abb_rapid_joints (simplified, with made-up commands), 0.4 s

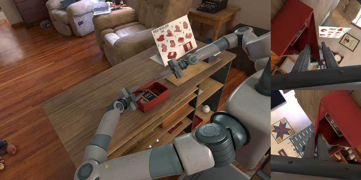R joints 88 49 -105 115 -67 4 -84, 618 -29 134, 34 89 -31, -67 -1 -74, 7. L joints 65 60 -75 114 118 -23 83, 614 113 135, 34 -89 -30, 67 0 75, 35. Torso joints 591. Base. Camera -42 589 863, 62 -42 -66, -63 -77 -10
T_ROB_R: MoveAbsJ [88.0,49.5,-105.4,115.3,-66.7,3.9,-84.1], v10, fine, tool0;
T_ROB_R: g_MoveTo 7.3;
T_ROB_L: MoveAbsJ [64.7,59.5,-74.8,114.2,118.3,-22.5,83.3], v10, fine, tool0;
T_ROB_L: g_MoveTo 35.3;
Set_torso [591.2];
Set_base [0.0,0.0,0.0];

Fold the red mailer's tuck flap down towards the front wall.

T_ROB_R: MoveAbsJ [86.3,49.7,-103.6,115.2,-66.5,4.5,-84.9], v20, fine, tool0;
T_ROB_R: g_MoveTo 0.0;
T_ROB_L: MoveAbsJ [66.5,67.3,-69.1,116.3,123.4,-30.4,84.7], v200, fine, tool0;
T_ROB_L: g_MoveTo 17.4;
Set_base [-0.1,0.0,0.0];
